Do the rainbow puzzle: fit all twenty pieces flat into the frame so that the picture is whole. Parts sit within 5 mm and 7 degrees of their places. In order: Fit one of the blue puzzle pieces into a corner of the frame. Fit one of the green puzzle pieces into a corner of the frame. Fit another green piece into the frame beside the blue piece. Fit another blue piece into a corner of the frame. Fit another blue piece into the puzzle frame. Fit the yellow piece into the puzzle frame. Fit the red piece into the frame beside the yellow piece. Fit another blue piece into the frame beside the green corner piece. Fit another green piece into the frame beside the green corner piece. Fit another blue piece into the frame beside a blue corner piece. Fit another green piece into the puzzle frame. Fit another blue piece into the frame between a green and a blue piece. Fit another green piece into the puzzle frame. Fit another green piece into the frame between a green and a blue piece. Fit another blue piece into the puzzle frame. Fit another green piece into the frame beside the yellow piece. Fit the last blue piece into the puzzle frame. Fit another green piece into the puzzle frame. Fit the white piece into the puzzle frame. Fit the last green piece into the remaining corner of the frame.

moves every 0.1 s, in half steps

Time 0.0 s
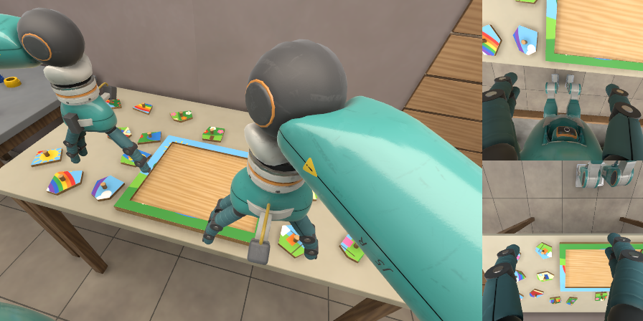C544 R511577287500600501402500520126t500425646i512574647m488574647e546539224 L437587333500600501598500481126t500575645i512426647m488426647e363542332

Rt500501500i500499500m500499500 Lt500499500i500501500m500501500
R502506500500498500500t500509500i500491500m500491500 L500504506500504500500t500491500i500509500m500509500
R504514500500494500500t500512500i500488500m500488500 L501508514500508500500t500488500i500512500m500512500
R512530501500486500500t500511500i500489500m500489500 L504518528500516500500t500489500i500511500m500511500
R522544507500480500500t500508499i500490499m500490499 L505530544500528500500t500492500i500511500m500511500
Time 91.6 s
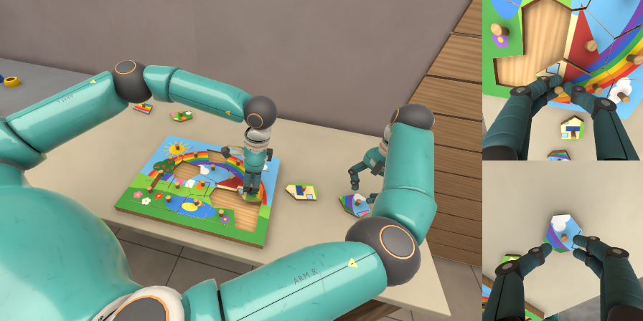C544 R593622346500600500566500425029t500476645i512522647m488523647e554578284 L514625351500600500508500600002t500509646i512492647m488488647e442564374

R498526500t500505500i500495500m500495500 L500508500500504500500e498498500
R498534498t500505500i500495500m500495500 L500512500500504500500
R498536500t500504500i500495500m500495500 L500514498
R500532500t500504500i500495500m500495500 L500512500
R500526500t500504500i500495500m500495500 L500510500
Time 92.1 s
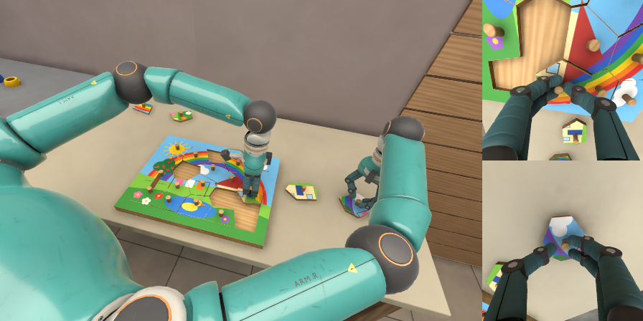C544 R592630346500600500566500425015t500483645i512515647m488515647e555581283 L514628351500600500510500599002t500509646i512492647m488488647e442565374

R500514500t500504500i500495500m500495500 L500510502
Rt500504500i500495500m500495500 L500508502
Rt500504500i500495500m500494500 L500504502
Rt500504500i500495500m500494500 L502502502
Rt500501500i500499500m500499500 Lm500502499
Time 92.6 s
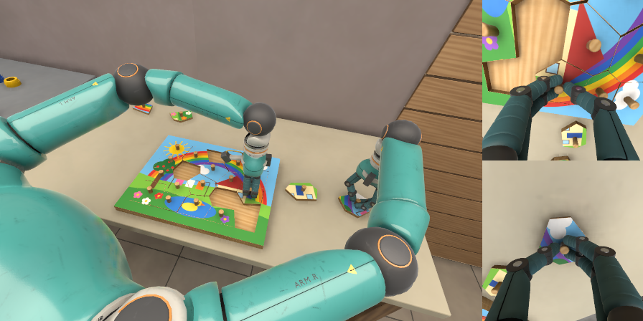C544 R592632346500600500566500425003t500488646i512509647m488508647e555582283 L514630352500600500510500599002t500509645i512492647m488488647e442566374

Ri500499499m500500499
Rm500500499 L500500500
Rt500502499i500498499m500498499
hold
Lm500501500
R500498500 Lt500501500i500499500m500499500
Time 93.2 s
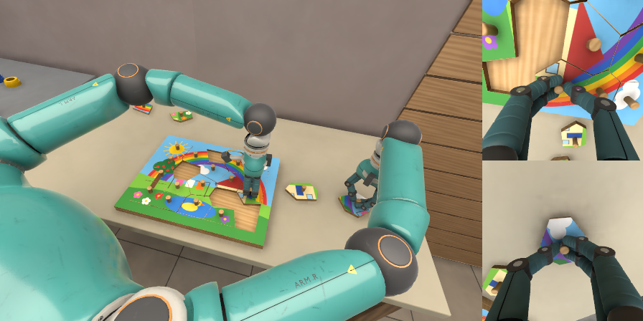C544 R593632346500600500566500425003t500488645i512508647m488508647e555582283 L514630352500600500510500599002t500509645i512492647m488488647e442566374

R500488500 Lt500503500i500497500m500498500
R500476500 L502500500t500504500i500496500m500496500
R496466500 L502496500t500505500i500495500m500495500
R488460503500502500500 L500490500t500512500i500486500m500488500
R470460506500504500500 L498480502t500511500i500486500m500491500
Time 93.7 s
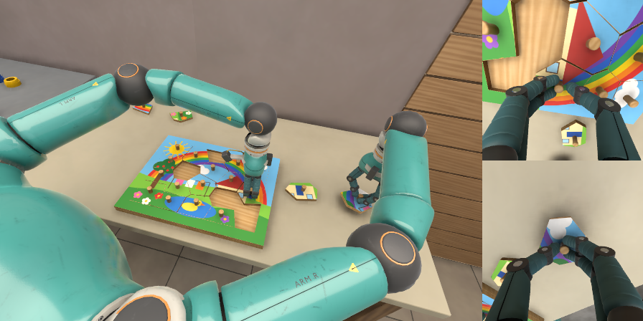C544 R591625346500600500565500424003t500488645i512508647m488508647e555579283 L514629352500600500510500599015t500516645i512485647m488482647e442566374

R450466509500506500500 L494472506i500491500m500495500
R425476515500510500500 L483470517t500504500i500497500
R405486518500514500500e503490482 L470472530500498500500
R391494521500518500500 L451480549500494500500
R381498521500518500500 L434488564500492500500
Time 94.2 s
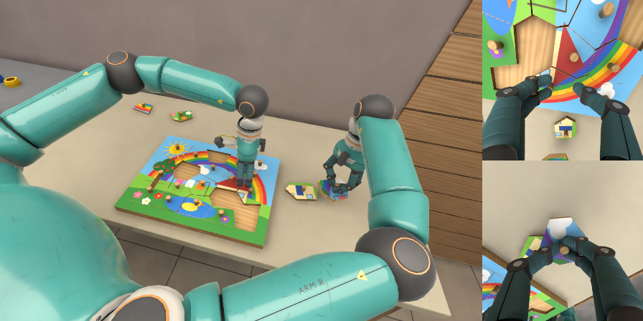C544 R570620350501600500557500418003t500488645i512508647m488508647e555576280 L508621358501600500508500600030t500524646i512476647m488476647e435561379

R377502523500518502500 L420498577500492500500
R379500523500518502500 L417500583500494500500
R381500523500518502500 L415502585500492502500
R379500523500520500500 L415500585500492502500
R379498521500520500500 L415502585500492502500
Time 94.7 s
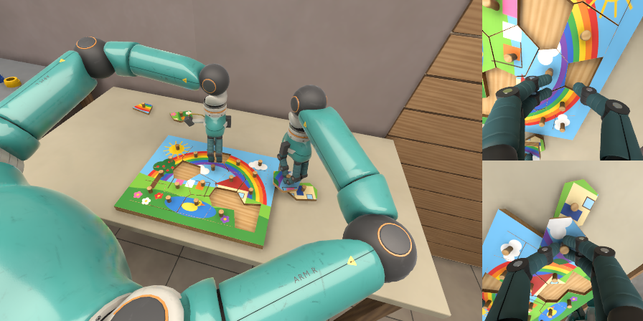C544 R537620357501600500542500409002t500488645i512508647m488508647e553578287 L486621381501600500501500600031t500524646i512476647m488476647e411560394

R379498521500518502500e477494549 L415502583500492500500
R381500523500518502500 L415500583500492500500e409502522
R381500523500518500500 L415500583500492502500e417502515
R379498523502518500500 L415498585500492502500e418500509
R379500521500520502500 L415502585500492500500
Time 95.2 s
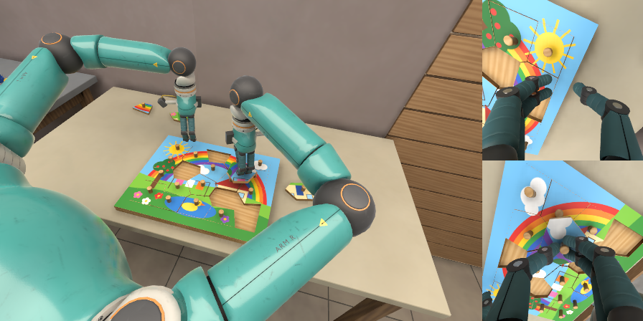C544 R505620364501600500527500404002t500488645i512508647m488508647e544577303 L463622404500600500493500600031t500524646i512476647m488476647e387561400

R381500523500520502500 L415500583500492500500
R383500523500518500500 L415500583500492502500
R391502521500516500500 L415502585500492502500
R403504518500514502500 L417502585502492500500
R423508515502512502500 L417502585502492500500e453502493
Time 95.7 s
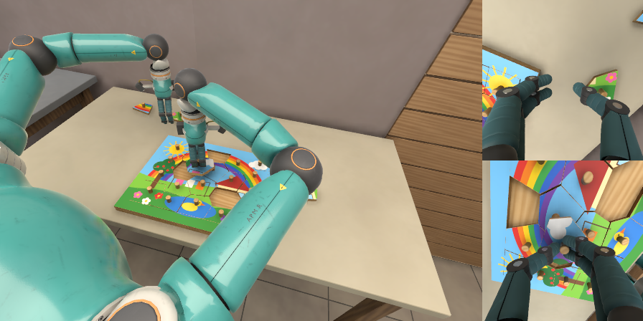C544 R474620370500600500511500401002t500488645i512508647m488508647e527576321 L440622427500600500486500599031t500524646i512476647m488476647e369564400

R444514509502508500500 L415500585500492500500
R468520506500506500500 L415498583500492500500
R484522503 L417502583502492502500
R494514502 L423500579502492502500
L428500572500492500500
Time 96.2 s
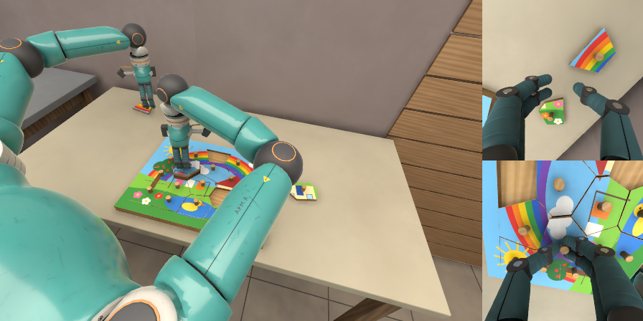C544 R466625372500600500506500400002t500488645i512508647m488508647e521578325 L417622450500600500478500598031t500524646i512476647m488476647e362566399

L439500560500494500500
L455502545502496500500
L472504530
L483506519502498502500
L492504508
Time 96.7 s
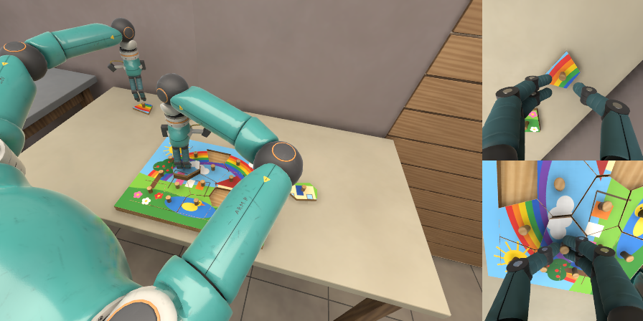C544 R466625372500600500506500400002t500488645i512508647m488508647e521578325 L406623461500600500475500597031t500524646i512476647m488476647e363568399

hold
L500500500500500500500
hold
hold
R500502498502500504500 L500512500t500496500i500504500m500505500
R500504496505500510500 L502526498t500495500i500505500
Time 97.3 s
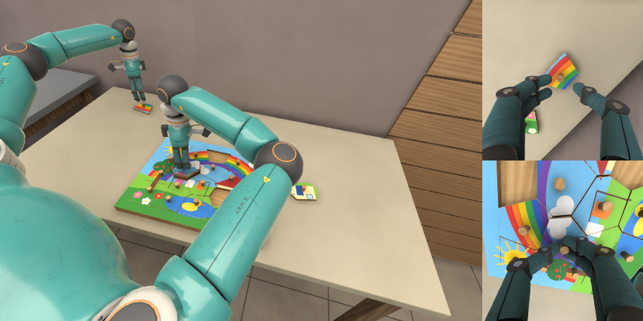C544 R466625372499600500506501400002t500488645i512508647m488508647e522578324 L406624461500600500474500597029t500524646i512477647m488477647e363568399

R500506498507500512500 L502534498t500495500i500505500m500505500
R500506500505500510500 L500534500t500495500i500505500m500505500
R500508500 L498530500t500495500i500505500m500505500e498504500
R500508500 L500524500t500495500i500505500m500505500
R502506498 L502512500t500495500i500505500m500506500
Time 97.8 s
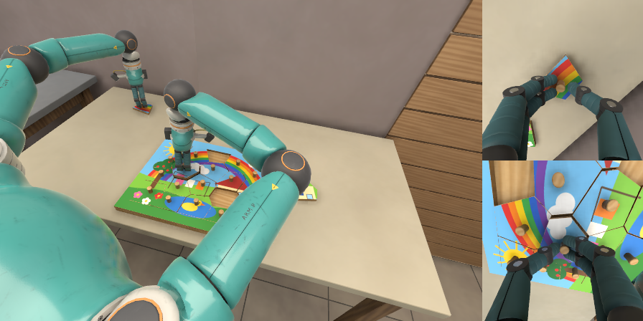C544 R466627371493600504506504400002t500488645i512508647m488508647e525581322 L406632461500600500474500597013t500516646i512485647m488485647e362570400

Lt500495500i500505500m500505500
R504502500 Lt500495500i500505500m500506500
R504502500 Lt500495500i500506500m500506500
R502502500500500496500 Lt500497500i500506500m500506500
R500504500498500494500 Lt500499499i500501499m500501499
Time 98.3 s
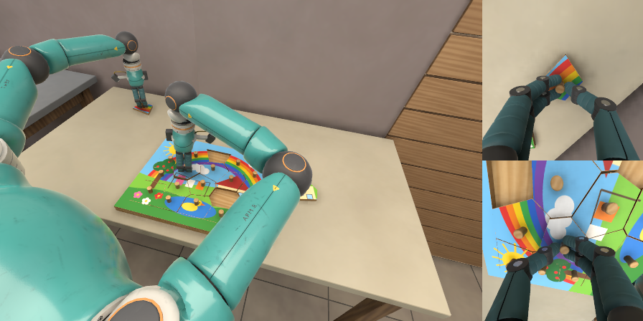C544 R466627371494600504506504400002t500488645i512508647m488508647e526581322 L406632461500600500474500597002t500510646i512491648m488492648e362571400

R496506500495500490500
R496508500495500490500
R496508502498500492500
R500508502
hold
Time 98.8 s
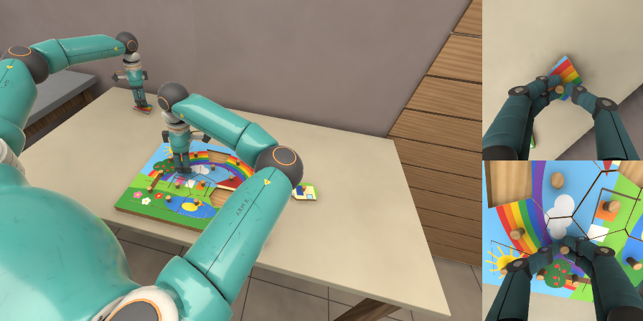C544 R466629371501600501506501400002t500489645i512508647m488508647e522580324 L406633461500600500474500597002t500510645i512490646m488491647e362571400

R500502500
hold
hold
R500502498t500501500i500499500m500500499 L500488500
Rt500495500i500506500m500506500 L500476500
Rt500489500i500513500m500513500 L502466498500502500500
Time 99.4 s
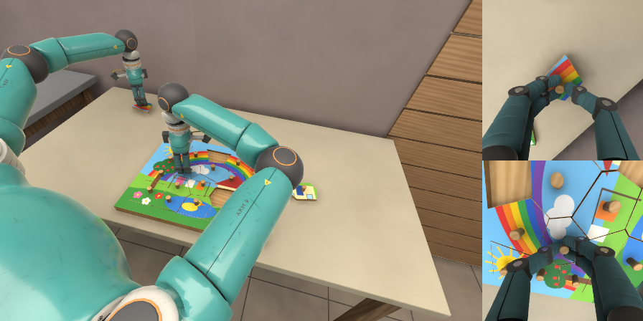C544 R466630371500600501506501400004t500488645i512509647m488509646e522580324 L406630461500600500474500597002t500510645i512490646m488491647e362570400

Rt500488500i500515500m500514500 L508460494500508500500
R500496500t500489500i500513500m500512500 L517460485500518500500
R502490500t500492500i500510500m500509500 L528466474500530500500
R502480500t500497500i500504500m500503500 L544478459500544500500
R506472500t500501500i500499500 L557486448500556500500
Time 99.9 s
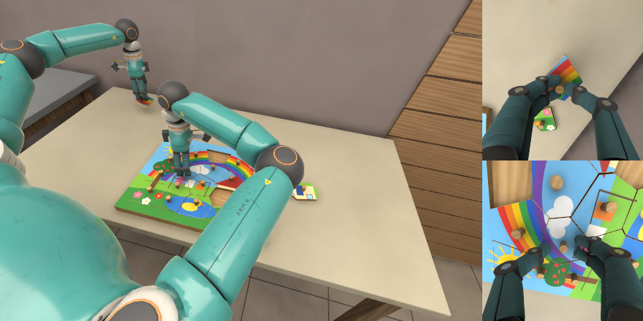C544 R466627371500600500506500400034t500474645i512526646m488525646e522579324 L412621455500600500497500600002t500510645i512490646m488491647e362566399

R524468497500502500500 L565494442498566500500
R544472493m500499500 L570498438498570500500
R572480492498502500500 L572500436500572500500e516492501
R593490488498504500500 L572500436500572500500e524490503
R609496485500504500500 L572500436500572500500
